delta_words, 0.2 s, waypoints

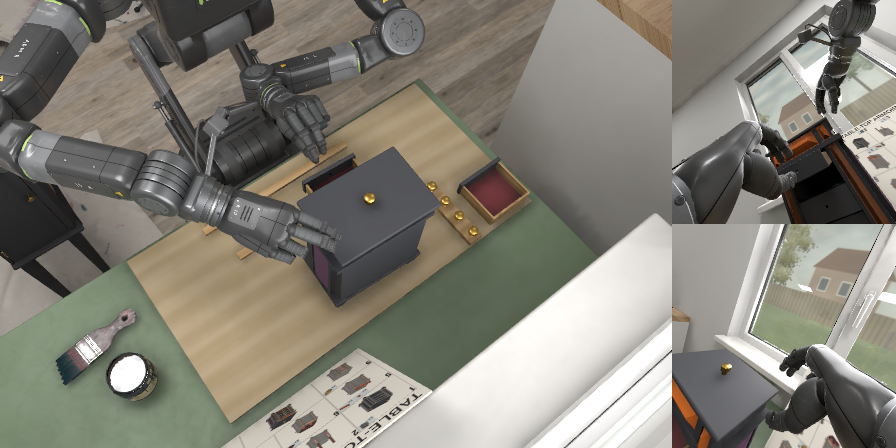R -27 799 361, 61 79 2, 71 -53 -47, 60, tips 15 9 125, 24 84 125, 7 84 126, -10 40 66, -22 39 59. L -29 907 570, 54 27 -80, -20 96 19, 20, tips 15 -29 125, 24 -64 125, 7 -64 125, -10 -40 66, -22 -39 59. Base. Camera 1887, 1 90 43, 100 -1 0

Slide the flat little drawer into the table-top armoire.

R right 0 tipaway 0 open 1t500500500i500500500m500500500r500500500l500500500 L right 5 down 22 away 3 tipnear 2 ccw 10 tipright 5 open 1t500500499m499500500r500500500l501500499 B500500500
